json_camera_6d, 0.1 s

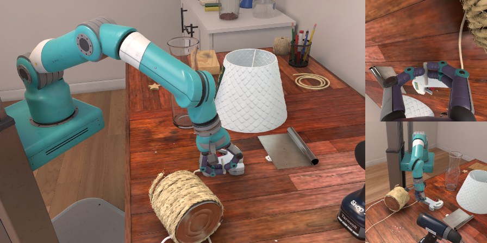R 98 117 787, 33 80 50, -94 28 18, 3, tips 0 -9 108, 10 8 109, -10 8 109. Camera 573, -5 -85 -53
{"arm": {"position": [0.098, 0.117, 0.787], "rotation": [-0.001, 0.527, -0.850, -0.944, 0.280, 0.175], "gripper": 0.003, "thumb": [0.000, -0.009, 0.108], "index": [0.010, 0.008, 0.109], "middle": [-0.010, 0.008, 0.109]}}

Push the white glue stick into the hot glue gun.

{"arm": {"position": [0.124, 0.134, 0.783], "rotation": [-0.028, 0.529, -0.848, -0.921, 0.316, 0.227], "gripper": 0.000, "thumb": [0.000, -0.007, 0.106], "index": [0.010, 0.006, 0.109], "middle": [-0.010, 0.006, 0.109]}}
